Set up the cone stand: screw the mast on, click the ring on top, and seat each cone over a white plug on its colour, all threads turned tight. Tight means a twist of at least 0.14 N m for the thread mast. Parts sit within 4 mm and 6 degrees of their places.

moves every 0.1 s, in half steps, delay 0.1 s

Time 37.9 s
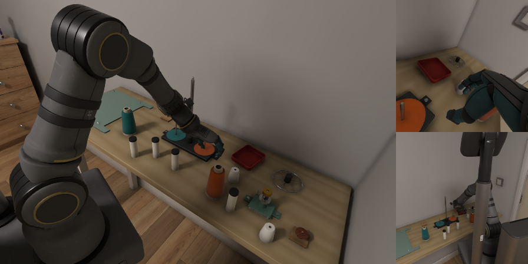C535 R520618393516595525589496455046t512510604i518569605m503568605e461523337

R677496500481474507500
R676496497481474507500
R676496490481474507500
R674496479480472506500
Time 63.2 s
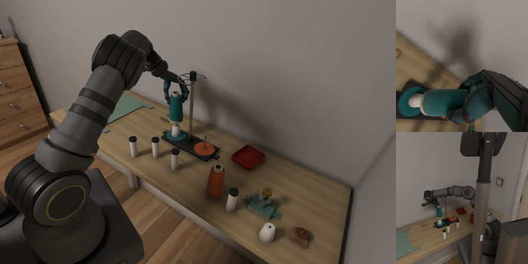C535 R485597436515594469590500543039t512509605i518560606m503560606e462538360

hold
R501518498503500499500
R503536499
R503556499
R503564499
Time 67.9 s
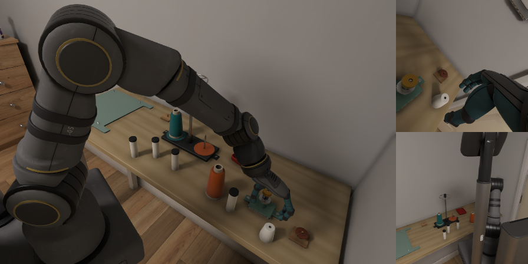C535 R551615332499600499584500446057t513505605i518574606m503574606e471523321

R515540495
R506520499
hold
hold
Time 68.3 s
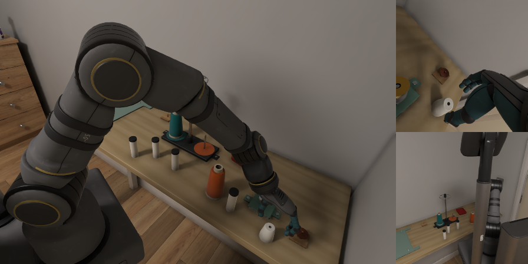C535 R554621330500600500582500443057t513505605i518574606m503574606e474525321

hold
hold
hold
R499500502
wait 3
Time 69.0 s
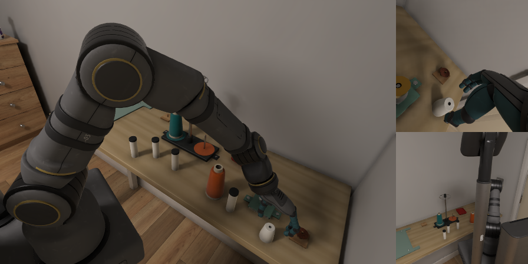C535 R554622330500600500582500443057t513505605i518574606m503574606e474525321

hold
R500514500t500505500i500496500m501495500
R499530502
R499546502t500505500m500495500
R499552502t500504500i500496500m500495500
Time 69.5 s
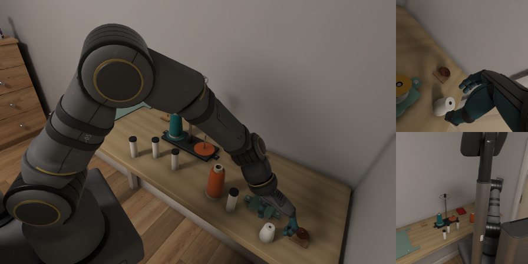C535 R554624331500600500582500443049t513509605i518570606m504570606e476526322

R500548500t500504500i500496500m500494500
R500540500t500504500i500496500m500494500
R500526500t500504500i500495500m500494500
Rt500504500i500495500m500494500
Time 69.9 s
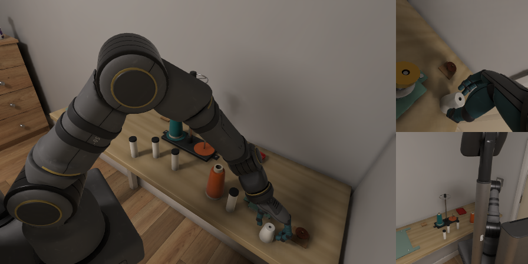C535 R554631331500600500582500443040t513512605i518567606m504564606e479529324

Rt500504500i500494500m500494500
Rt500504500i500494500m500494500
Rt500504500i500494500m500494500
Rt499500500i500494500m500499500
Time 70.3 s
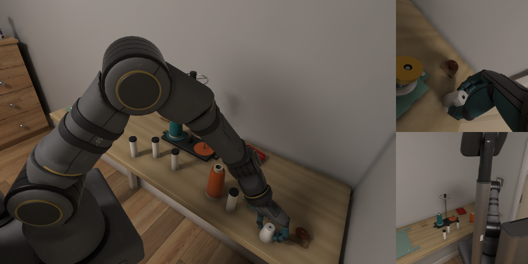C535 R554632331500600500582500443029t513517605i518560606m504557606e479529324

Ri500493500
Rt500505499i500497499m500497499
Rt501513498i499495498m500494498
Rt502516497i499494498m500494498
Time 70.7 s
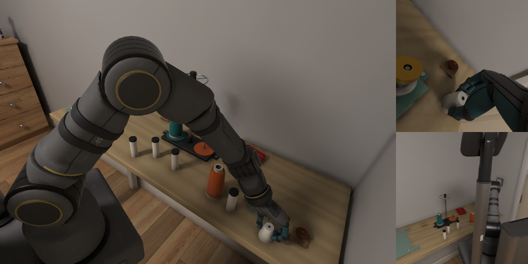C535 R554632331500600500582500443027t512516605i518555606m503555606e479529324

Rt502514497
Ri500492498
R502496501t501513497
R500476504500498500500t500513497
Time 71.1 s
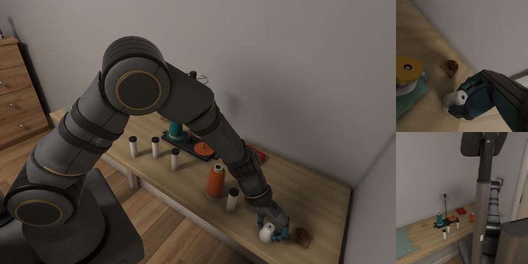C535 R554632331500600500582500443024t514518604i518556606m503554606e479529324

R493450512500496500500
R476418530500484500500
R459398554500470500500
R444388578500454500500
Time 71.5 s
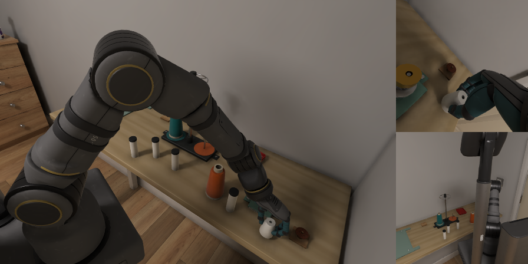C535 R553627332500600500583500445024t513518604i518556606m503554606e476526323

R439392598499440502500i499491497m500494498
R443416618499428502500t500515497i499490497
R453446636499420502500t500517496i499489497m501493498
R466486649500416500500t501518496
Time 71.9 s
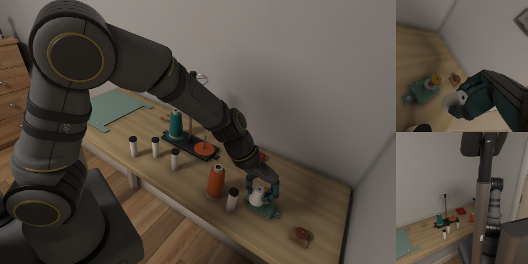C535 R544610346500600500595500470024t513518605i517556605m503554606e461519321

R478514656500416500500m501493497
R476530659502414501500
R467530659502414501500
R449518657502416501500
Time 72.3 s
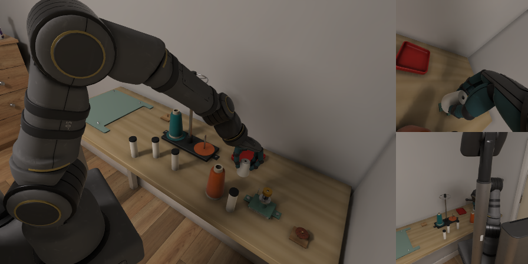C535 R539610372500600499598500521024t513518605i517555606m504554606e464520323

R433506652503420499500
R418492647503426499500
R409482639502432501500
R407478626502440501500
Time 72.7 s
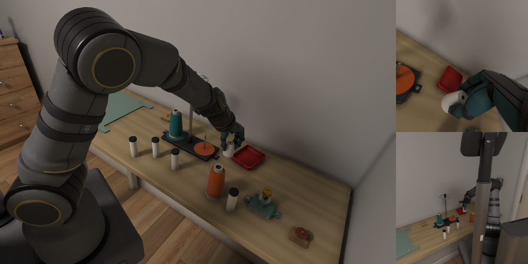C535 R530611393500600499583500556024t513518605i517555606m504554606e469522325

R414480611502450501500
R433494585502462501500
R454506559502470501500
R475510532
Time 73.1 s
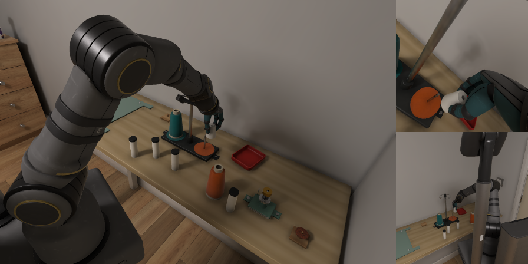C535 R515609413500600500562500579024t513518605i517555606m504554606e473526327

R489508514500490500500
hold
hold
hold
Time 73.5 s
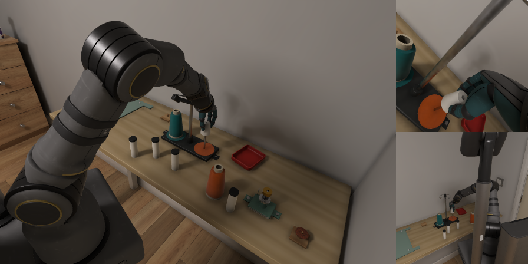C535 R513610416500600500557500582024t513518605i517555606m504554606e475527328

hold
hold
hold
R502500497
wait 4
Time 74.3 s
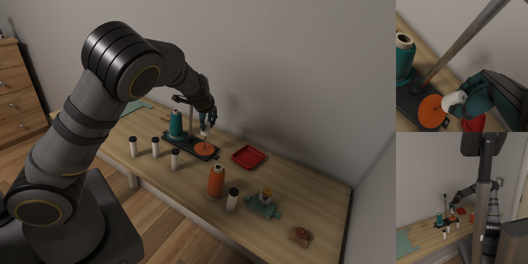C535 R513610415500600500557500582024t513518605i517555606m504554606e475527328

R502506501t500518495
R503516499
R503526499
R503534499501500498500
R502546501
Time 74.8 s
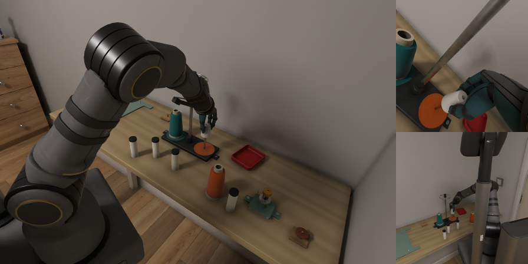C535 R513613415500600500557500582024t513518604i517556606m504554606e475527329

R500560500
R500568500
R501568498e497514543
R501556498e494512539
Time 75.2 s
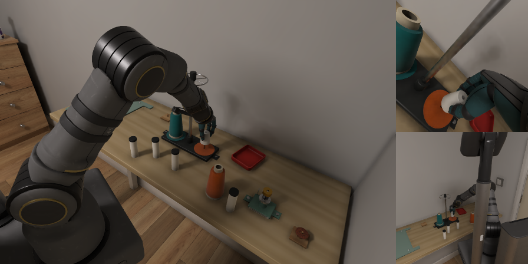C535 R513622416501600500557500582024t513518604i517555606m504554606e476529333

R501540498e493510531
R501522498e496506518
Re496502510
hold
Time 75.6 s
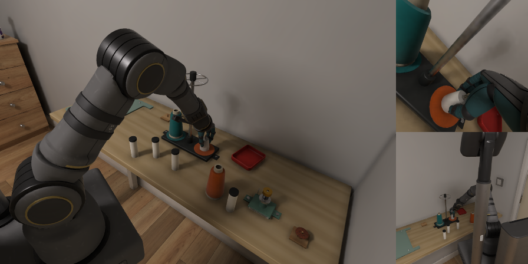C535 R513628415501600500557500582024t513518604i517555606m504554606e475531338

R500500500
hold
hold
Rt500513497i500492497m500495498
R503498499t500504499i500497499m500498499
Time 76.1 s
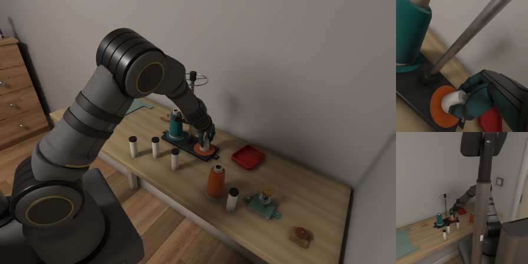C535 R513628415501600500557499582024t513518604i517555606m504554606e475530339

R503496499t500499500i500501500m500501500
R503490499t500499500i500501500m500501500
R501470498t500499500i500502500m500502500
R503446495504502500500t500498500i500503500m500503500
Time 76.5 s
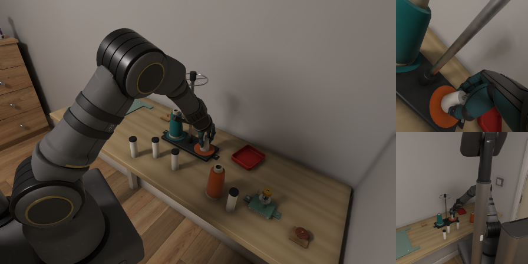C535 R513628415501600500557500582028t513516605i518557606m503555606e475530338

R516424470514512500500t500495500i500507500m500507500
R531416439525520497500t500491500i500511500m500513500
R544422400534526495500t500487500i500514500m500516500
R545432372537528497500t500486500i500515500m500517500
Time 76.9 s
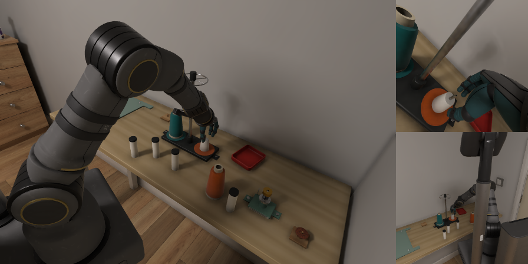C535 R516617411502600508562492578044t513510605i518566606m503566606e468523330

R526436356538524500500t500491500
R503438348536520506500t500497499
R492442347528514508500
R491452348519512512500
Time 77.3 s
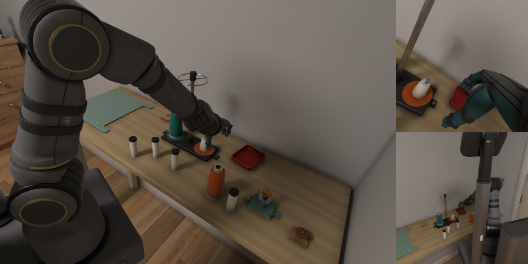C535 R520606390504596528571477567067t513499604i518579606m503579606e452516321

R499476365509510513500m500500499
R509502388501512513500t500500501
R512522425498508511500
R509530459497506508500
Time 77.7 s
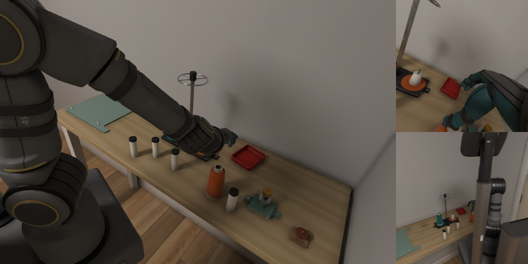C535 R520602371501594533576477561067t512500604i518579606m503579605e445515317

R504524482
hold
hold
hold
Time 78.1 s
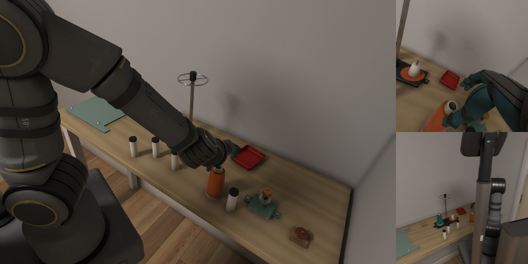C535 R521606366499595533578480560067t512500605i518579606m503579605e447515317

hold
hold
hold
R503500502
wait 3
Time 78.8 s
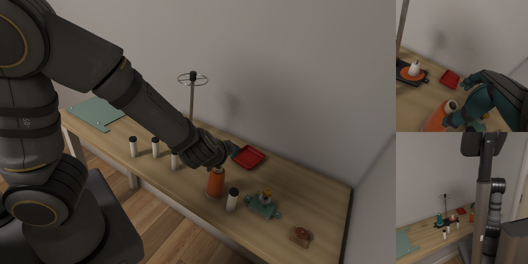C535 R521606366499595532578480560067t512500605i518579606m503579605e447515317

hold
R500518500t500503500i500497500m500495501
R500538500
R500558500i500497500m500495500
R500566500t500503500i500497500m500495500
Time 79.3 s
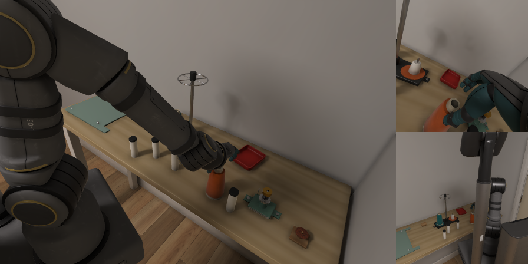C535 R521609366499595532578480560061t513502605i518576606m503575606e449515317

R500562500501500498500i500496500m500495500
R500550500t500502500m500495500
R502532501t500503500i500496500m500495500
Ri500496500m500494500
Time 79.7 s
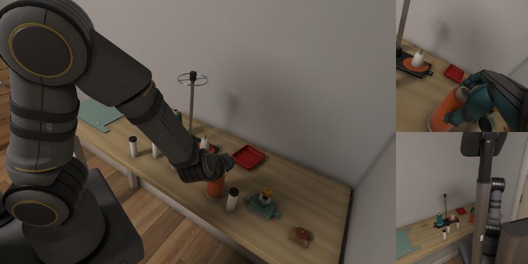C535 R521618366500594533578480560054t513505605i518572606m503569606e458517318

Ri500496500m500495500
Rt500503500i500496500m500494500
Ri500495500m500494500
Rt500498500i500495500m500494500
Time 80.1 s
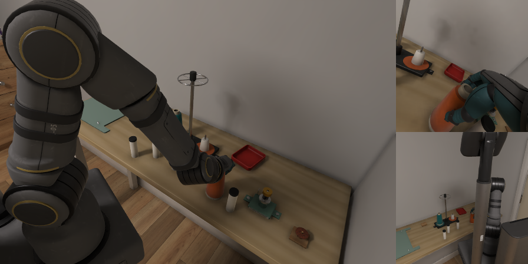C535 R521620366500594533578479559045t513507605i517566606m503562606e460518318

Ri500495500m500499500
Ri500494499m500500499
Ri500494499
Rt500499500i500495500
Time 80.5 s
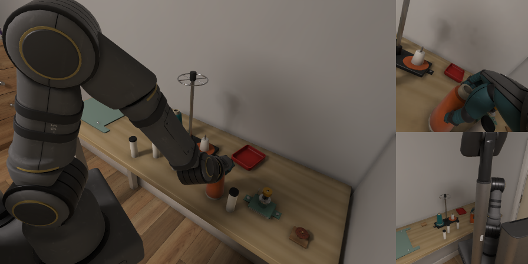C535 R521620366500594533578479559044t513505605i517561605m503561605e460518318

Rt500504500i500498500m500498500
Rt500511499i500496499m500496499
Rt501515499i500493498m500495499
hold
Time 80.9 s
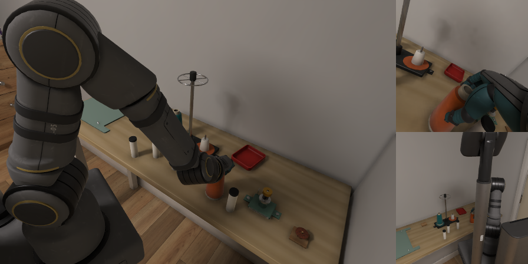C535 R521620366500594533578480559041t513507605i518560605m503560605e460518318

R502496501t501514499i500490498m500493499
R502476508
R504454524500494500500
R506440563500480500500i499491498
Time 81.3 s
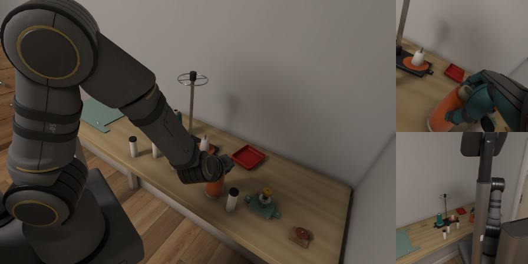C535 R521618367500594533578480560039t513507605i518558605m503559606e459518318

R506434603500462500500
R497424630500444500500
R483414640500434500500
R467406640500428500500
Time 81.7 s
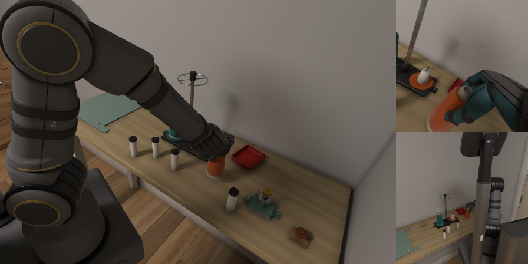C535 R521608382493594532564479574039t513507605i518558605m503558606e457517320

R461410638499428502500
R465434636499434502500
R473466630499440502500e571538542
R482498604500454500500
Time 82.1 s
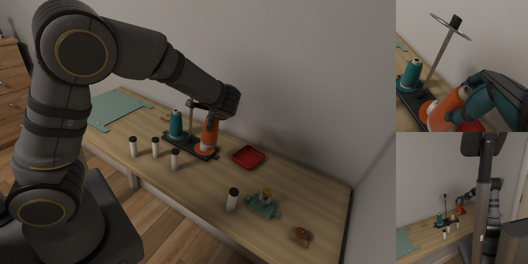C535 R515595403481595527532480593039t513507605i518558605m503558606e461519324

R491516575502466501500
R496518540503480499500
hold
hold
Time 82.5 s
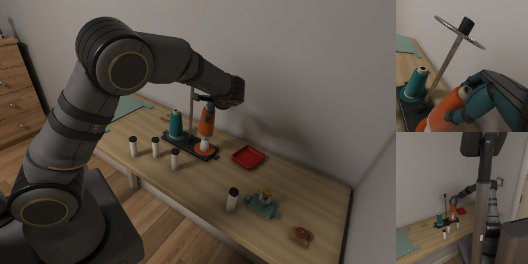C535 R513596415476594523514480597039t513507605i518558605m503558606e471525330

hold
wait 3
R502498497
hold
hold
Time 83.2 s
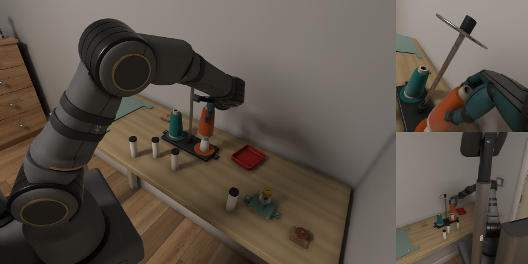C535 R513597415477594523513479597039t513507605i518558605m503558606e472526330

hold
hold
R498516503496500495500
R499536506494500491500
R496556507
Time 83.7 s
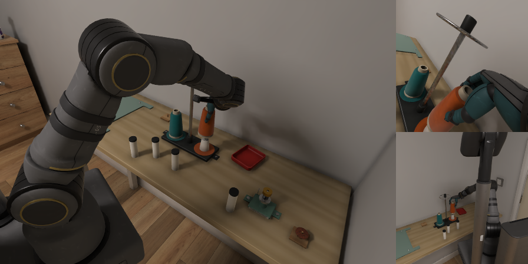C535 R513598415478595523513480597039t513507605i518558605m503558606e472526330

R500564504
R499562502
R500556500
R500546500
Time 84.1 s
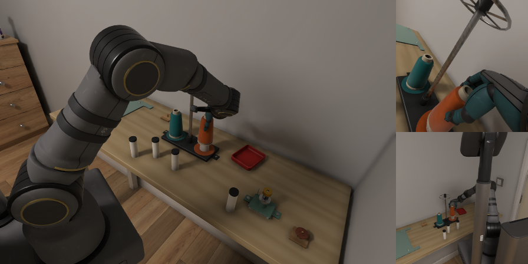C535 R513607416480596521513482598039t513507605i518558605m503558606e475528332

R500540500t500515499m501494498
R501534498
R501528498
R501518498
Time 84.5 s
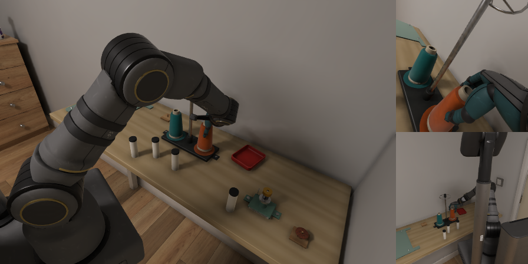C535 R513614416480596521512482598039t513507605i518558605m504558606e478531332

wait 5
R500500500t500508500i500496499m500497499
R500498500t500501500i500499500m500499500
R500496500t500499500i500501500m500501500
R500492500t500499500i500502500m500502500
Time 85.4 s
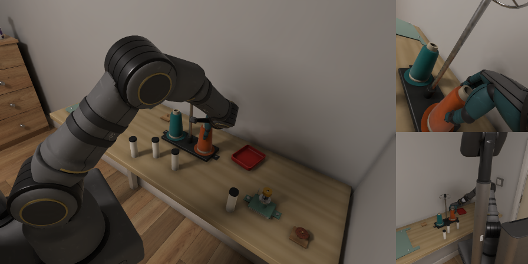C535 R513616416480596521513482597041t513506605i518559605m504559606e479532332

R500474500t500499500i500503500m500503500
R504450498t500498500i500503500m500503500
R515422491t500493500i500512500m500512500
R532406480t500488499i500518500m500519499
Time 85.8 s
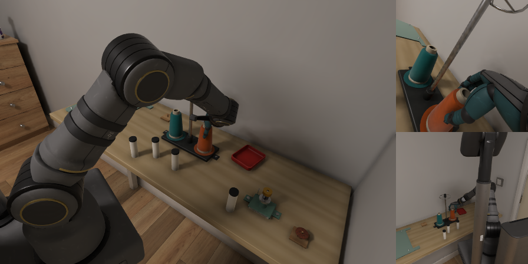C535 R513613416480596521512482598046t512504605i518562605m504562606e478530332

R562410461t500491500i500516500
R588422446t500497500
R596440440500500500500t500502500m500503500
R592454444t500504500
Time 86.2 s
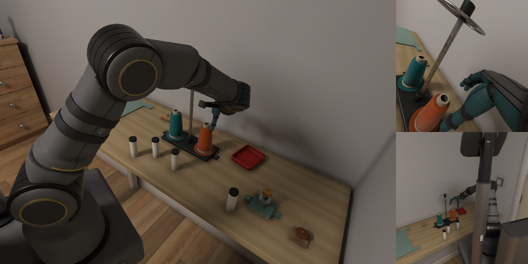C535 R520599412480596521512481597075t512493604i518580606m504580605e475527330

R570468456t500504500
R549478467
R528488482
hold
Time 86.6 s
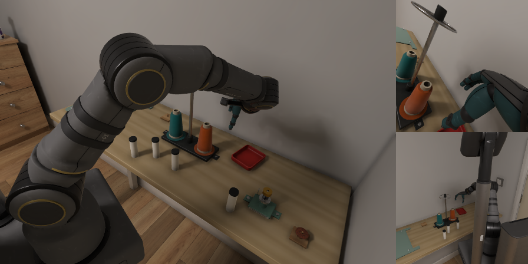C535 R532593404480596521512481597070t513498605i518580606m504581605e479530328

hold
hold
hold
hold
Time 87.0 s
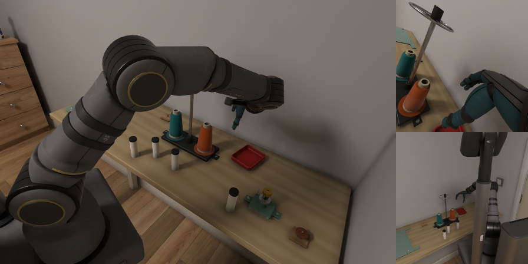C535 R534592403480596521512481597070t513498605i518580606m504581605e479530328

hold
hold
hold
hold
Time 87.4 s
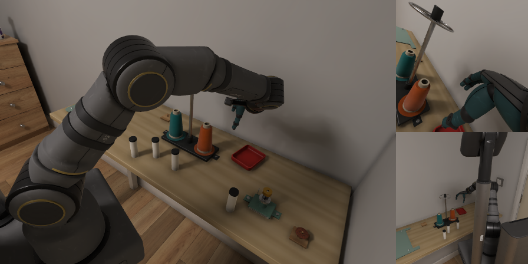C535 R534592403480596521512481597070t513498605i518580606m504581605e479530328

hold
hold
hold
hold
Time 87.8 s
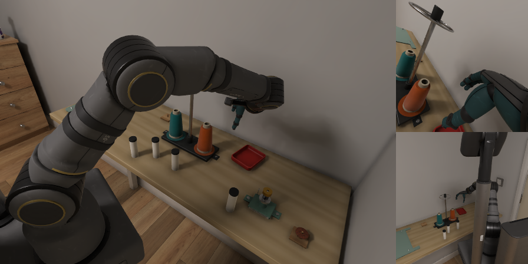C535 R534592403480596521512481597070t513498605i518580606m504581605e479530328

done
